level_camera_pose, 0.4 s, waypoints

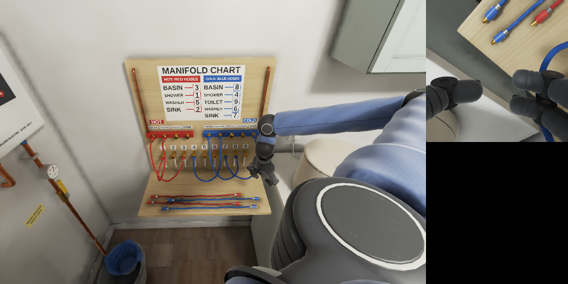R 249 748 686, 15 96 25, -70 -7 71, 28, tips 0 -26 159, 15 25 160, -15 25 160. Base. Head -48 37. Camera 965, 0 60 80, 100 0 0
R562687421515596525430493571028t500500500i500500500m500500500 B500500500 E500500

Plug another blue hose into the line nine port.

R562712414527595517467492594028i500501500m500501500
